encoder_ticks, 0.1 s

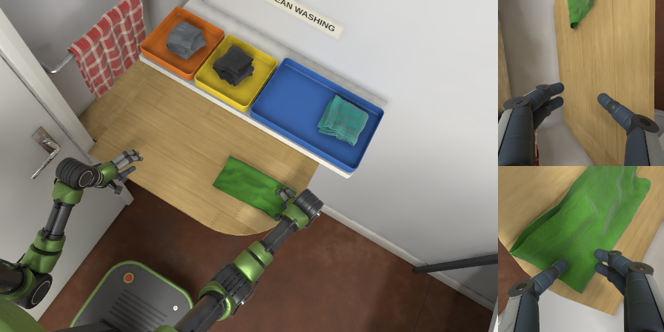R joints 14 33 63 -2 -96 -70, 690 -298 32, 36 50 -79, 45 65 62, 38, tips 0 -27 145, 12 28 147, -12 28 147. L joints 7 -14 132 9 -100 -23, 498 204 132, 82 -27 -50, -48 16 -87, 49, tips 0 34 145, 12 -33 146, -12 -33 146. Torso joints 608. Base. Camera 246 -245 1284, 37 9 -93, 50 -86 11
2212,2420,2767,2026,953,1256,38,0,-27,145,12,28,147,-12,28,147,2129,1893,3549,2145,911,1791,49,0,34,145,12,-33,146,-12,-33,146,608,0,0,2048

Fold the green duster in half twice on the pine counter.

2229,2432,2745,2025,964,1239,43,0,-32,146,12,28,147,-12,28,147,2128,1893,3549,2145,911,1791,50,0,34,145,12,-33,146,-12,-33,146,608,0,0,2048
